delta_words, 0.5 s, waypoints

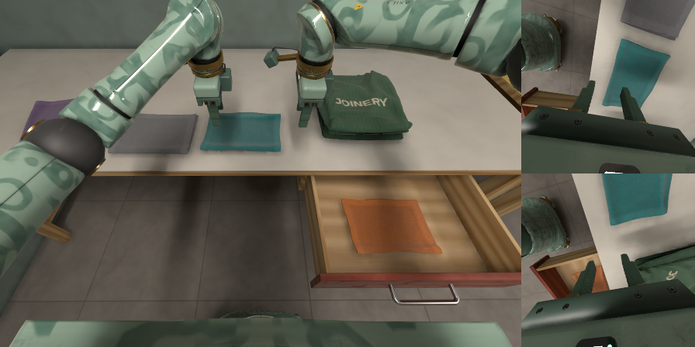R 104 365 435, 0 100 8, 1 -8 100, 46. L -107 365 438, 0 100 8, -1 -8 100, 46. Base. Head 0 55. Camera 1353, 0 82 57, 100 0 0

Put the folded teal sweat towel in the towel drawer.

R right 1 tipaway 0 L right 1 tipaway 0 B500557500
